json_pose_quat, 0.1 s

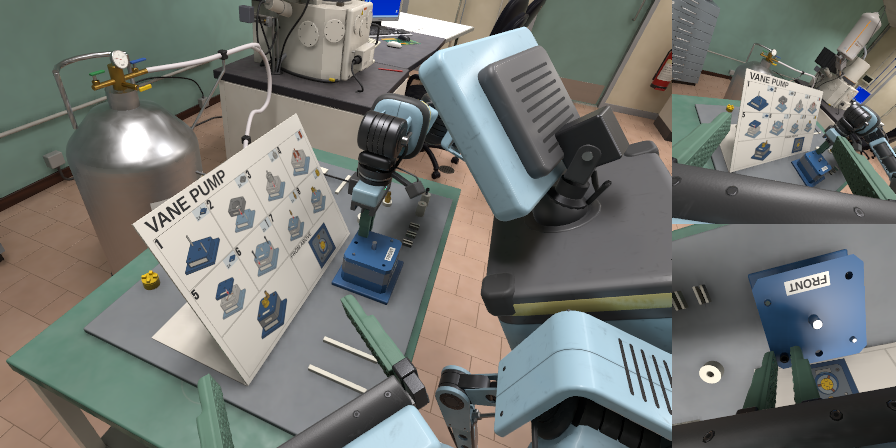R 447 -42 101, 0 1 -100, 1 100 1, 16. L 389 416 331, 71 -68 -16, -62 -72 32, 110. Base. Camera 312 562 588, 25 -74 -62, -92 -38 9
{"right": {"position": [0.447, -0.042, 0.101], "rotation": [0.000, 0.004, 1.000, 0.003], "gripper": 0.016}, "left": {"position": [0.389, 0.416, 0.331], "rotation": [0.337, 0.742, -0.165, 0.555], "gripper": 0.110}, "base": [0.000, 0.000, 0.000]}

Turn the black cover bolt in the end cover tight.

{"right": {"rotation": [-0.001, -0.240, 0.971, 0.002]}, "left": {"position": [0.389, 0.417, 0.331]}}
